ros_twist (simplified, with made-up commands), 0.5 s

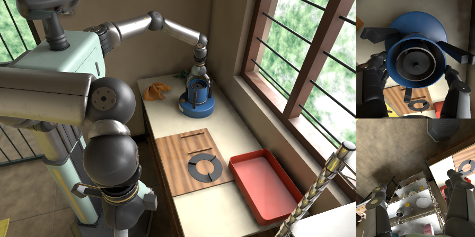R 434 -512 585, 0 0 -100, 0 100 0, 126, tips 0 -75 145, 23 74 147, 0 74 147, -23 74 147. L 526 594 192, 0 -1 -100, 100 3 0, 121, tips 0 71 145, 23 -65 147, 0 -69 146, -23 -64 147. Base. Camera 551 -708 1089, -9 73 -68, 99 12 1

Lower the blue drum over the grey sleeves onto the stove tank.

right_twist: {linear: {x: 0.000, y: 0.000, z: 0.000}, angular: {x: 0.00, y: 0.00, z: 0.00}}
right_gripper: {position: 0.126}
right_thumb: {thumb_x: 0.000, thumb_y: 0.000, thumb_z: 0.000}
right_index: {index_x: 0.000, index_y: 0.000, index_z: 0.000}
right_middle: {middle_x: 0.000, middle_y: 0.000, middle_z: 0.000}
right_ring: {ring_x: 0.000, ring_y: 0.000, ring_z: 0.000}
left_twist: {linear: {x: -0.001, y: -0.001, z: 0.041}, angular: {x: 0.00, y: 0.00, z: 0.00}}
left_gripper: {position: 0.126}
left_thumb: {thumb_x: 0.000, thumb_y: 0.014, thumb_z: -0.001}
left_index: {index_x: 0.000, index_y: -0.017, index_z: -0.001}
left_middle: {middle_x: 0.000, middle_y: -0.011, middle_z: -0.001}
left_ring: {ring_x: 0.000, ring_y: -0.019, ring_z: -0.001}
cmd_vel: {linear: {x: 0.000, y: 0.000}, angular: {z: 0.000}}
